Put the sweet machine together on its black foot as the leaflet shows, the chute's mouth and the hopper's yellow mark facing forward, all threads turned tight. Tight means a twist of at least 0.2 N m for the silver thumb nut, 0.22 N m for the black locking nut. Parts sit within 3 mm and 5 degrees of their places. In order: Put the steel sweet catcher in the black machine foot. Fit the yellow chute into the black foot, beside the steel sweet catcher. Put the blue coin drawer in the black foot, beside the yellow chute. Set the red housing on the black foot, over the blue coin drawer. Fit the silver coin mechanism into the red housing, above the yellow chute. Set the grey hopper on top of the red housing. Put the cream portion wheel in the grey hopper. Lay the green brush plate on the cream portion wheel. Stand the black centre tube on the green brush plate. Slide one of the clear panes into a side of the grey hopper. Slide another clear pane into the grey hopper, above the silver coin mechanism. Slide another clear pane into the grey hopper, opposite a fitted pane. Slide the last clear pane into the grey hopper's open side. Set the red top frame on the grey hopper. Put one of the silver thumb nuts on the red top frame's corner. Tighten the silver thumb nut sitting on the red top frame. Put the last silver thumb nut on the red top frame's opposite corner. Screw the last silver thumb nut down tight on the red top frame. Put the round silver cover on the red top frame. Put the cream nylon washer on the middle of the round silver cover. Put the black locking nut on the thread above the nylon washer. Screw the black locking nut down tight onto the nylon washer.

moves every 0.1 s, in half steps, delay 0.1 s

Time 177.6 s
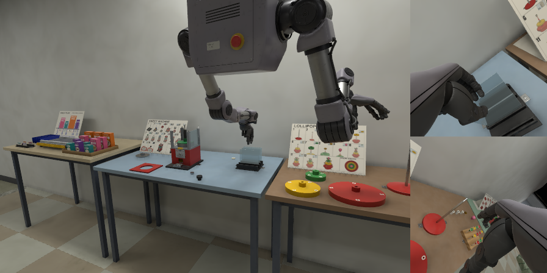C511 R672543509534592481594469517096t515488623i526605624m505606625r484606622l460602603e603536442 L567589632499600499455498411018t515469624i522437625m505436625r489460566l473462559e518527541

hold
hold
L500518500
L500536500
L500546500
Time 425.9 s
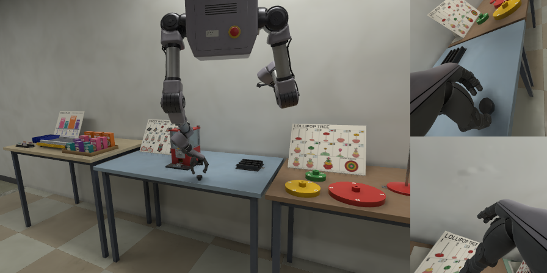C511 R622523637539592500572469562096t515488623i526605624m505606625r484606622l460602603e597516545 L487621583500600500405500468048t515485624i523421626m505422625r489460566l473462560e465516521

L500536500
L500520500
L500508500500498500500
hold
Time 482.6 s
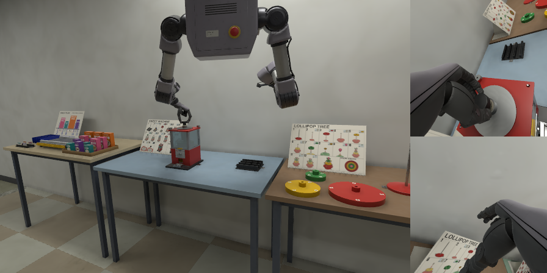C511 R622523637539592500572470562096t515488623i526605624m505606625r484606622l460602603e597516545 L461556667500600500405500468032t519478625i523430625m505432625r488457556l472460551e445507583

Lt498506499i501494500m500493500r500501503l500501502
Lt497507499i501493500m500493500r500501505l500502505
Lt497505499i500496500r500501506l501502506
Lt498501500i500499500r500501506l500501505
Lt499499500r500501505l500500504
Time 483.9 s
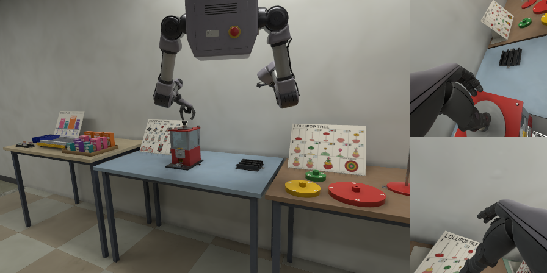C511 R622523637539592500572470562096t515488623i526605624m505606625r484606622l460602603e597516545 L470549654499600501405500468043t515483624i523424625m505424625r489460566l473462559e447514568

L528496459
L515498478
hold
L500500500
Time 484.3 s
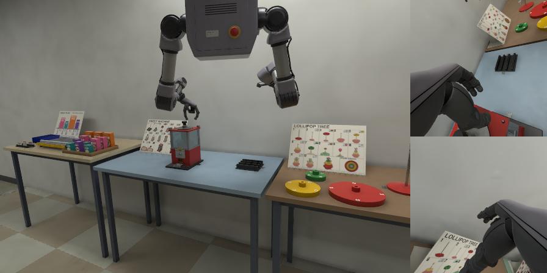C511 R622523637539592500572470562096t515488623i526605624m505606625r484606622l460602603e597516545 L475548646500600501405500468043t515483624i523424625m505424625r489460566l473462559e449515562

hold
hold
hold
hold
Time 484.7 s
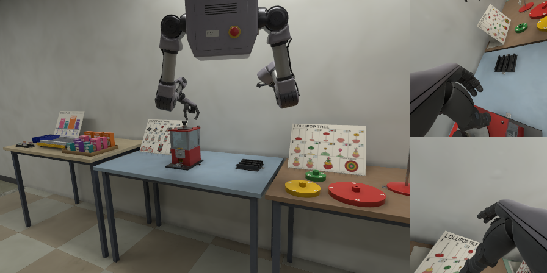C511 R622523637539592500572470562096t515488623i526605624m505606625r484606622l460602603e597516545 L475548646500600501405500468043t515483624i523424625m505424625r489460566l473462559e449515563

hold
hold
hold
hold
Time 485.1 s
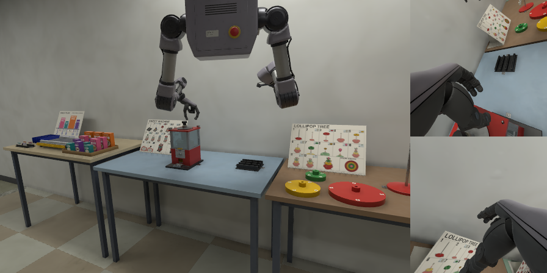C511 R622523637539592500572470562096t515488623i526605624m505606625r484606622l460602603e597516545 L475548646500600501405500468043t515483624i523424625m505424625r489460566l473462559e449515563

done
